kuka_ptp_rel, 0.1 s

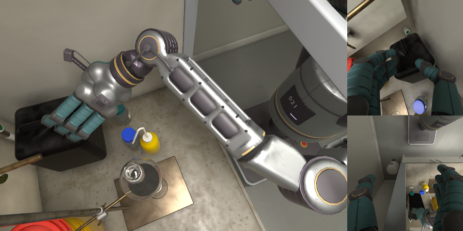R joints 14 -10 16 105 -17 85 -86, 444 -329 1421, 0 0 -100, 0 100 0, 202, tips 0 -119 232, 37 116 235, 0 116 235, -37 116 235. L joints 10 89 85 78 -145 75 125, 1006 -175 1215, 83 -9 -55, -35 -86 -38, 62, tips 0 49 233, 37 -42 235, 0 -41 235, -37 -42 235. Torso joints 173. Camera 796 168 1786, -13 -36 -93, -93 37 -2

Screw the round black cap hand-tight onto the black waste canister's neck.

R: PTP_REL {A1 0.05, A2 0.02, A3 -0.08, A4 0.43, A5 -0.03, A6 -0.46, A7 0.02}
L: PTP_REL {A1 0.98, A2 0.65, A3 0.70, A4 1.25, A5 -0.76, A6 0.58, A7 -0.27}
L: GRIP(46.9)
SET_torso({t1 3.6})
